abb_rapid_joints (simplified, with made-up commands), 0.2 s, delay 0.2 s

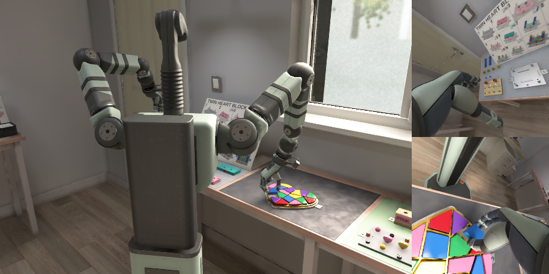R joints 144 36 -20 124 -3 -27 -137, 310 -328 42, 4 -20 -98, -18 96 -21, 26, tips 13 19 104, 20 57 105, 5 57 105, -8 36 48. L joints 155 31 39 108 50 -13 -20, 524 203 307, 0 0 -100, -100 0 0, 81, tips 13 10 103, 18 -89 104, 3 -89 105, -11 -90 102. Torso joints 691. Base. Camera -914 -262 661, 94 16 -31, 16 -99 -2
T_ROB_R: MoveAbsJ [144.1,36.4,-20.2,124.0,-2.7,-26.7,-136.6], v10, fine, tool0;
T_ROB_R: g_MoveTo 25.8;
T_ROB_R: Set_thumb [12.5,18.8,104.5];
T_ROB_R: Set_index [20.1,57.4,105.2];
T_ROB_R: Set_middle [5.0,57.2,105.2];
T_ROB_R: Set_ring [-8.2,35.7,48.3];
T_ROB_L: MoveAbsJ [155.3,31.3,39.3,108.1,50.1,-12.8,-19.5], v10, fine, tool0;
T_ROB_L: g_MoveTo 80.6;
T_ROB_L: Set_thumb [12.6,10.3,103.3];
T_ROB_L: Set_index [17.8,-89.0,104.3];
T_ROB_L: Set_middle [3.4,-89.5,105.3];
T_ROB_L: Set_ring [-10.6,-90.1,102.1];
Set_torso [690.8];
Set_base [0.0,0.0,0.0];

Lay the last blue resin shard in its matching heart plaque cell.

T_ROB_R: MoveAbsJ [143.5,36.3,-19.6,123.8,-2.6,-26.9,-135.9], v20, fine, tool0;
T_ROB_R: g_MoveTo 11.2;
T_ROB_R: Set_thumb [12.8,26.7,103.2];
T_ROB_R: Set_index [19.1,54.0,104.6];
T_ROB_R: Set_middle [5.5,52.9,103.8];
T_ROB_R: Set_ring [-8.1,35.0,49.0];
T_ROB_L: MoveAbsJ [155.3,31.3,39.3,108.0,50.1,-12.8,-19.6], v10, fine, tool0;
Set_base [-0.1,-0.1,0.0];
